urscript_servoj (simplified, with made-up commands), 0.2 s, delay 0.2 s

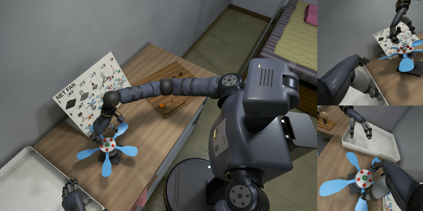R joints 61 18 -49 77 61 -81 3, 609 -38 193, -20 1 -98, 71 68 -14, 76, tips 15 3 124, 24 93 126, 6 94 125, -10 40 66, -21 39 60. L joints 48 41 -46 64 120 -47 -56, 669 213 151, 16 -54 -82, -67 55 -50, 96, tips 15 12 123, 21 -106 124, 4 -106 125, -13 -107 122, -28 -104 102. Torso joints 724. Base. Camera 358 361 1088, 2 -57 -82, -99 -11 5
right: servoj([1.0623, 0.3059, -0.8516, 1.3456, 1.0655, -1.4223, 0.0488])
right: rq_move(53)
right: set_thumb([0.015, 0.003, 0.124])
right: set_index([0.024, 0.093, 0.126])
right: set_middle([0.006, 0.094, 0.125])
right: set_ring([-0.010, 0.040, 0.066])
right: set_little([-0.021, 0.039, 0.060])
left: servoj([0.8344, 0.7142, -0.8007, 1.1124, 2.1005, -0.8116, -0.9770])
left: rq_move(0)
left: set_thumb([0.015, 0.012, 0.123])
left: set_index([0.021, -0.106, 0.124])
left: set_middle([0.004, -0.106, 0.125])
left: set_ring([-0.013, -0.107, 0.122])
left: set_little([-0.028, -0.104, 0.102])
set_torso([0.724])
set_base([0.000, 0.000, 0.0000])

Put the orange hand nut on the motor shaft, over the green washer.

right: servoj([0.9162, 0.5625, -0.7828, 1.6482, 1.1691, -1.4306, -0.0428])
right: rq_move(145)
right: set_thumb([0.015, 0.019, 0.124])
right: set_index([0.024, 0.074, 0.125])
right: set_middle([0.006, 0.074, 0.125])
right: set_ring([-0.010, 0.041, 0.065])
left: servoj([0.8338, 0.7144, -0.8001, 1.1122, 2.1010, -0.8119, -0.9779])
set_base([0.000, 0.000, -0.0001])
